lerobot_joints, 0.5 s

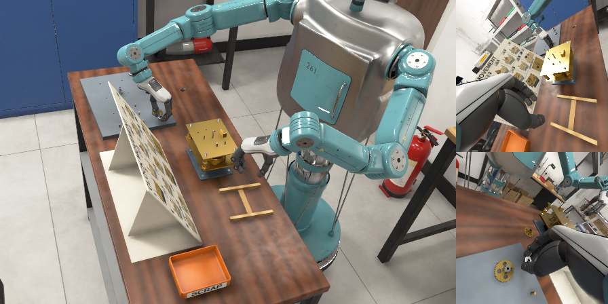R joints 70 41 -65 47 110 -91 -105, 515 -325 892, -1 5 -100, -26 96 5, 11, tips 16 33 125, 24 58 126, 6 59 126. L joints 65 25 -38 84 71 -87 -26, 559 124 1031, -1 0 -100, -42 91 0, 33, tips 16 -23 124, 21 -71 126, 4 -71 126. Torso joints 329. Base. Camera 1267 646 1892, -55 -48 -68, -73 67 12
{"right_j1.pos": 70.0, "right_j2.pos": 41.0, "right_j3.pos": -65.0, "right_j4.pos": 46.9, "right_j5.pos": 109.8, "right_j6.pos": -91.1, "right_j7.pos": -104.6, "right_grip.pos": 11, "right_thumb_x.pos": 15.7, "right_thumb_y.pos": 32.9, "right_thumb_z.pos": 124.8, "right_index_x.pos": 23.8, "right_index_y.pos": 57.5, "right_index_z.pos": 125.5, "right_middle_x.pos": 6.3, "right_middle_y.pos": 59.4, "right_middle_z.pos": 125.6, "left_j1.pos": 65.5, "left_j2.pos": 24.9, "left_j3.pos": -37.8, "left_j4.pos": 83.5, "left_j5.pos": 70.8, "left_j6.pos": -86.6, "left_j7.pos": -25.7, "left_grip.pos": 35, "left_thumb_x.pos": 15.6, "left_thumb_y.pos": -22.7, "left_thumb_z.pos": 124.4, "left_index_x.pos": 20.9, "left_index_y.pos": -71.0, "left_index_z.pos": 125.7, "left_middle_x.pos": 4.2, "left_middle_y.pos": -71.1, "left_middle_z.pos": 125.5, "t1.pos": 329.3, "forward.pos": 0.0, "left.pos": 0.0, "turn_left.pos": 0.0}

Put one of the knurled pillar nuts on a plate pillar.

{"right_j1.pos": 70.5, "right_j2.pos": 41.6, "right_j3.pos": -64.8, "right_j4.pos": 48.0, "right_j5.pos": 109.9, "right_j6.pos": -91.7, "right_j7.pos": -103.7, "right_grip.pos": 0, "right_thumb_x.pos": 16.0, "right_thumb_y.pos": 41.8, "right_thumb_z.pos": 122.1, "right_index_x.pos": 22.8, "right_index_y.pos": 53.2, "right_index_z.pos": 124.2, "right_middle_x.pos": 6.3, "right_middle_y.pos": 54.5, "right_middle_z.pos": 122.6, "left_j1.pos": 65.5, "left_j2.pos": 24.9, "left_j3.pos": -37.8, "left_j4.pos": 83.5, "left_j5.pos": 70.8, "left_j6.pos": -86.6, "left_j7.pos": -25.7, "left_grip.pos": 35, "left_thumb_x.pos": 15.4, "left_thumb_y.pos": -21.9, "left_thumb_z.pos": 124.6, "left_index_x.pos": 20.9, "left_index_y.pos": -71.1, "left_index_z.pos": 125.9, "left_middle_x.pos": 4.2, "left_middle_y.pos": -71.3, "left_middle_z.pos": 125.6, "t1.pos": 329.3, "forward.pos": -0.1, "left.pos": -0.2, "turn_left.pos": 0.0}
